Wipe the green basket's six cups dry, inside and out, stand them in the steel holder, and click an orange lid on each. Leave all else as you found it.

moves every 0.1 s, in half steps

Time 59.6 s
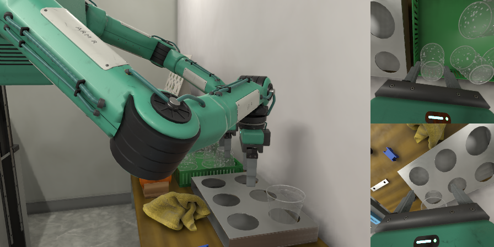C514 R539578428500600500510500599093e490527350 L538591512500600500484500599058e477501573

R396506526500482500497 L500458500e504478506
R393508524500482502500 L498428500e505462512
R395508524500482502497 L496402498e503454516
R398506525500484500500 L498392498e503450516
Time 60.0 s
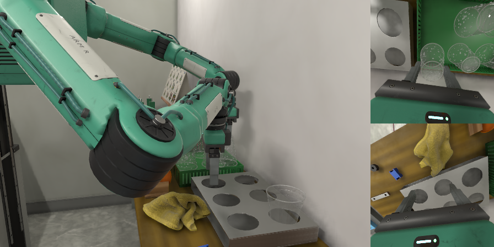C514 R516580434500600500496500600087e484532347 L538576512501600500484500599058e477493577

R401506523500484500497 L498398500
R425504517500486500500 L498420498
R451502512500492502497 L498446500500500502500
R476500506500496502500 L500474500
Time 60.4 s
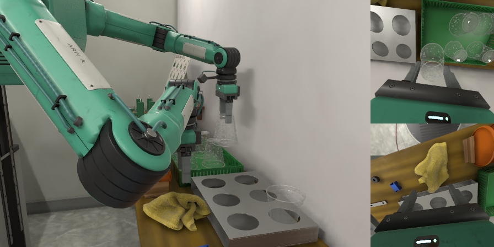C514 R499580438501600500487500599081e481536348 L538559512500600500484500599058e476486579

R492500501500498500497
R498500498500500500500
R498500498500500500497 L498498498
hold
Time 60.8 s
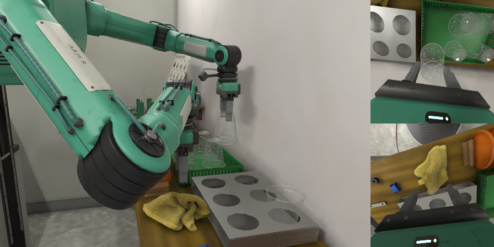C514 R499581438500600500486500599075e480536348 L538558512500600500484500599058e476485579

R498498498500500500497
hold
R500498498500500500497
hold
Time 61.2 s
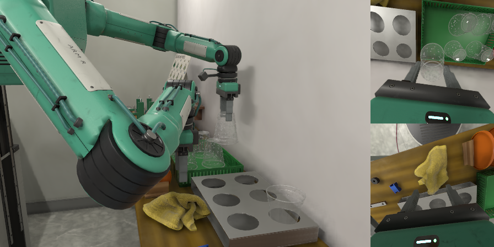C514 R499581438500600500486500599069e480536348 L538558512500600500484500599058e476485579

R498500498500500500497
hold
R498498500500500500497
hold
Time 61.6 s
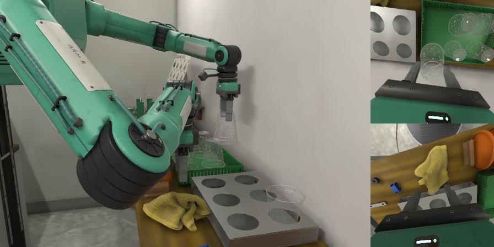C514 R499581438500600500486500599063e480536348 L538558512500600500484500599058e476485579

R498498500500500500497
hold
R498502498500500500495
R498516498
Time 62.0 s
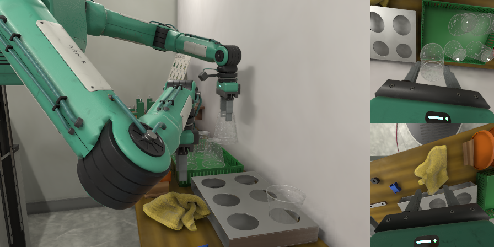C514 R499581438500600500486500599055e480536348 L538558512500600500484500599058e476485579

R498534498
R500558500
R500576500e486514501
R498578498
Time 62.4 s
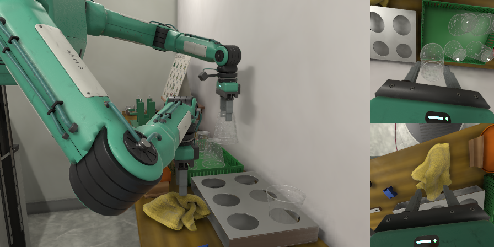C514 R499591438500600500486500599055e478539349 L538558512500600500484500599058e476485579

R500568498
R498560498
R496550500
R498534500
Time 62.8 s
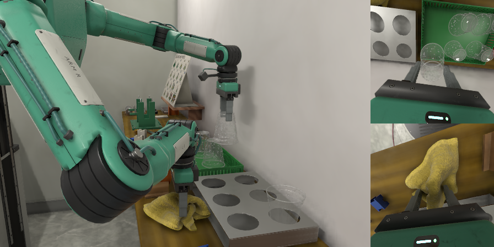C514 R499607438500600500486500599055e474542350 L538558512500600500484500599058e476485579

R498522500
hold
R498504498
R498504498500500500490 L498498498
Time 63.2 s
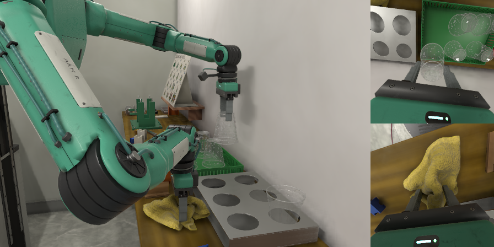C514 R499610438500600500486500599055e473543350 L538558512500600500484500599058e476485579

R498502498500500500490
R498502498500502500490
R498502496498502500490
R500502496498500500490
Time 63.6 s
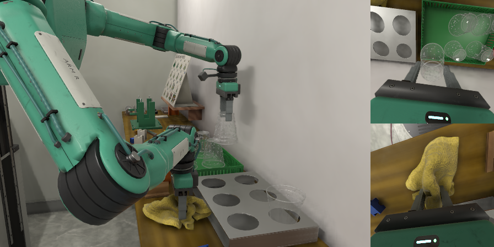C514 R499610438500600500486500599036e473543350 L538558512500600500484500599058e476485579

R500502496500500500490
R498502496500500500490
R498502498500500500490
R498502498498500498490
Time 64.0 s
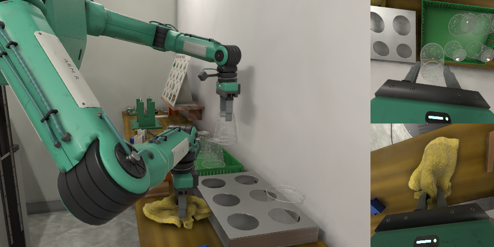C514 R499610438500600501486499599019e473543350 L538558512500600500484500599058e476485579

R498502498498500498490
R498502498500500500491
R498502496500500500492
R498502496500500500492
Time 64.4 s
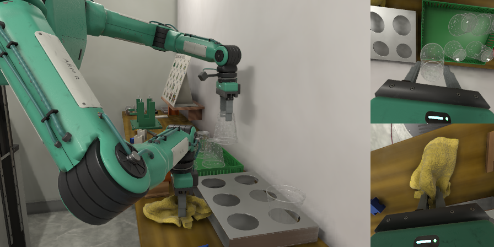C514 R499610438500600500486500599014e473543350 L538558512500600500484500599058e476485579

R498502496500500500493
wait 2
R498498498
R498486498
R498468498
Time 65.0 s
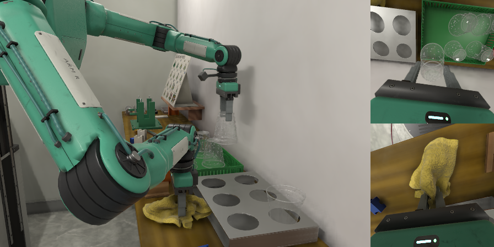C514 R499609438500600500486500599014e473543350 L538558512500600500484500599058e476485579

R500440498e520482493
R498416498e525476492
R498408498e526476496
R498414498e522478498
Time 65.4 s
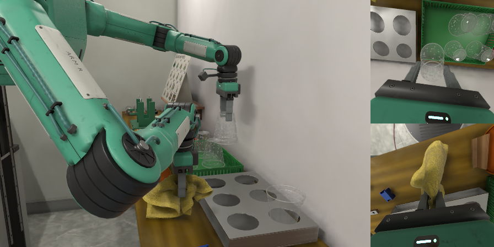C514 R499592438501600500486500599014e478539348 L538558512500600500484500599058e476485579

R498436500e518484503
R498462500
R498482500
hold
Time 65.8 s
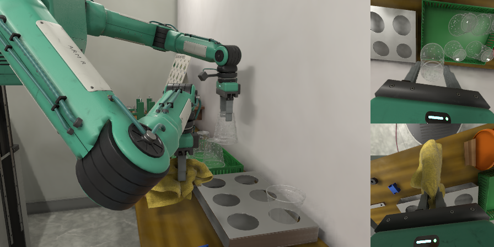C514 R499583438501600500486500599014e480536348 L538558512500600500484500599058e476485579

hold
hold
R498498498500502500500
hold
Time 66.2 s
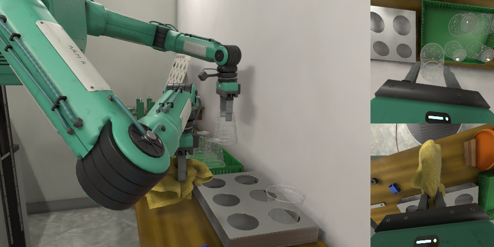C514 R499583438500600500486500599014e480536348 L538558512500600500484500599058e476485579

hold
hold
hold
R498494504506504498500 L492498497494500502500
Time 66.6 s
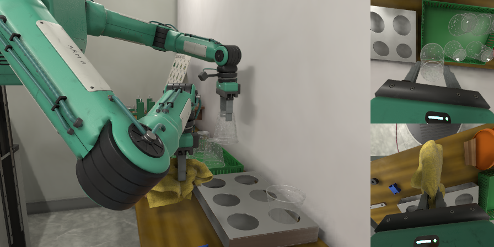C514 R499583438500600500486500599014e480536348 L538558512500600500484500599058e476485579

R497488508512508495500 L484498495488500507500
R493478513517512491500 L473496492481498513500
R493470517525518486500 L465494488473496520500
R491466519529520486500 L461494489472496522500
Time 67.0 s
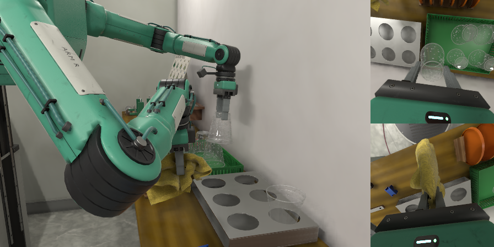C514 R498579441508599512495488599014e477537345 L533557510490598486482512598058e473488582

R493466521529520486500 L461494487471496520500
R493466521529522484500 L461494487469496520500
R493466519529522484500 L461494489470496522500
R491466519529520486500 L461492489470496522500
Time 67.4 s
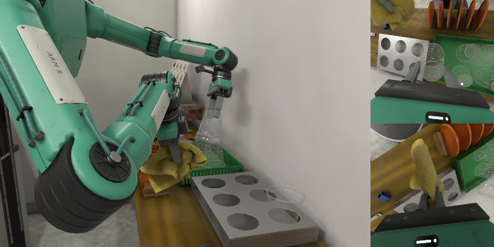C514 R497571445522593530507468594013e469540340 L525556508476590463475531592058e467492586

R493464519531520486500 L461490487470498522500e481518509
R493464519531520484500 L463492489470498522500e482518507
R491464519531518484500 L467490488470496522500
R492464523531516486500e461516489 L469490488471496520500
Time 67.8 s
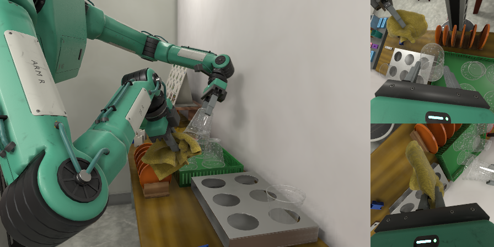C514 R495564450538581546515446583013e460544337 L517554505463573443466547582058e462497588

R492464525533512486500e459514491 L471490490471496520500
R490464525535508485500e453516489 L473490492470496522500
R488464525537506485500e451516490 L475490492470496522500
R488466527537502485500 L479490491470496522500
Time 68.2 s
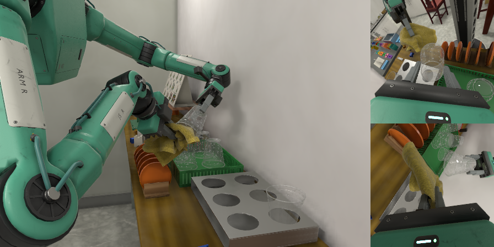C514 R494556456549563561514426566013e451548335 L512553504455551427455558568058e458502589

R486466529537498487500 L479490491470498522500
R486466529537496487500 L483488491469498520500
R488468529537494485500 L485488493471496520500
R486470529535492485500 L486490495472496522500
